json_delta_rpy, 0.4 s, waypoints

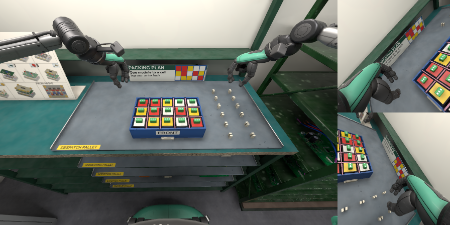R 556 -281 161, 0 0 -100, 76 65 0, 25, tips 15 26 125, 24 67 126, 6 66 126, -10 40 66, -21 40 59. L 555 181 161, 0 1 -100, -96 26 0, 25, tips 15 -27 124, 24 -66 125, 6 -67 125, -10 -40 66, -22 -39 60. Base. Head -1 43. Camera 124 -1 462, 66 -1 -75, -1 -100 0

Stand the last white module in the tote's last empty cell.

{"done": true}
